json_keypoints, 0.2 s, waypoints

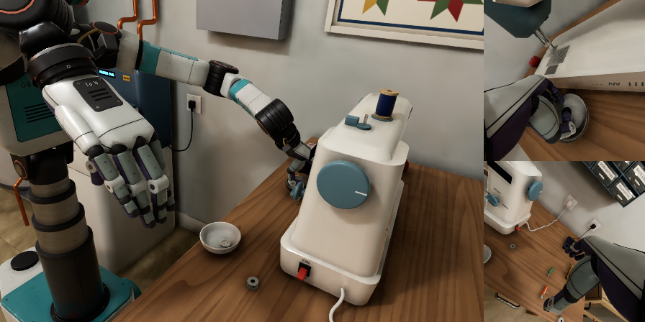R 583 -194 255, 0 0 -100, 100 0 0, 93, tips 15 -10 122, 21 103 119, 4 105 123, -13 105 119, -28 101 98. L 650 323 22, 0 0 -100, -71 -71 0, 3, tips 17 -30 105, 19 -64 105, 7 -33 71, -8 -29 65, -18 -30 57. Camera 849 -408 470, -42 78 -46, 86 51 6
{"right": {"points": [583.0, -194.1, 374.5, 526.3, -194.3, 254.6, 639.4, -194.1, 254.4], "thumb": [14.8, -9.7, 122.0], "index": [21.3, 103.4, 119.1], "middle": [3.9, 105.1, 122.9], "ring": [-12.6, 105.4, 119.5], "little": [-28.4, 101.5, 98.4]}, "left": {"points": [649.7, 323.0, 141.9, 641.5, 315.2, 21.9, 658.0, 331.7, 21.9], "thumb": [17.2, -30.1, 104.5], "index": [18.6, -64.0, 104.6], "middle": [6.7, -32.9, 71.4], "ring": [-7.6, -28.8, 65.4], "little": [-17.7, -30.2, 57.0]}}

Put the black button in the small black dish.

{"right": {"points": [582.0, -195.4, 374.6, 525.3, -195.4, 254.6, 638.4, -195.5, 254.5]}, "left": {"points": [650.5, 321.7, 143.3, 641.4, 313.1, 23.2, 659.5, 331.2, 23.3], "thumb": [17.2, -29.8, 104.5], "index": [17.7, -65.3, 105.4], "middle": [6.7, -34.9, 82.4], "ring": [-8.6, -29.8, 74.4], "little": [-17.7, -31.2, 64.7]}}
